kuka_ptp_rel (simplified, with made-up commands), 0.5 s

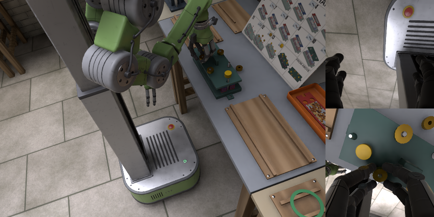R joints -38 -51 86 73 127 138 -133, 315 -16 887, 0 0 -100, 47 -88 0, 10, tips 18 -13 147, 18 12 146, -18 14 146, -18 -14 146. L joints -17 -28 -9 86 18 -75 129, 66 215 526, -24 12 -96, -2 -99 -12, 126, tips 18 74 147, 18 -74 147, -18 -74 147, -18 74 147. Torso joints 716. Base. Camera 22 -769 1601, 7 62 -78, 94 -29 -15

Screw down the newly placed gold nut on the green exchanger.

R: PTP_REL {A1 -0.10, A2 0.77, A3 -1.38, A4 0.62, A5 -0.25, A6 0.09, A7 -13.48}
R: GRIP(1.5)
R: SET_thumb({thumb_x 0.0, thumb_y 6.3, thumb_z 0.1})
R: SET_index({index_x 0.0, index_y 2.0, index_z -0.4})
R: SET_middle({middle_x 0.0, middle_y -8.5, middle_z -0.3})
R: SET_ring({ring_x 0.0, ring_y 8.3, ring_z -0.2})
L: PTP_REL {A1 -0.11, A2 -0.15, A3 0.06, A4 0.19, A5 0.06, A6 -0.10, A7 0.13}
